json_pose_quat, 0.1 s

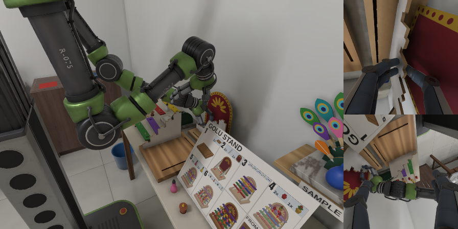R 476 -122 344, -10 50 -86, -95 21 23, 126, tips 0 -75 146, 12 74 147, -12 74 147. L 670 -38 116, 38 -39 -84, 92 16 35, 3, tips 0 10 145, 12 -11 146, -12 -11 146. Base. Camera 108 -662 666, 40 76 -51, 88 -47 -1
{"right": {"position": [0.476, -0.122, 0.344], "rotation": [0.116, -0.580, 0.770, 0.239], "gripper": 0.126, "thumb": [0.000, -0.075, 0.146], "index": [0.012, 0.074, 0.147], "middle": [-0.012, 0.074, 0.147]}, "left": {"position": [0.670, -0.038, 0.116], "rotation": [0.286, 0.646, 0.707, -0.017], "gripper": 0.003, "thumb": [0.000, 0.010, 0.145], "index": [0.012, -0.011, 0.146], "middle": [-0.012, -0.011, 0.146]}, "base": [0.000, 0.000, 0.000]}

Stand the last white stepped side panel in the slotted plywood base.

{"left": {"position": [0.669, -0.037, 0.120], "rotation": [0.274, 0.655, 0.703, -0.031], "gripper": 0.000, "thumb": [0.000, -0.001, 0.140], "index": [0.012, -0.002, 0.143], "middle": [-0.012, -0.003, 0.143]}}
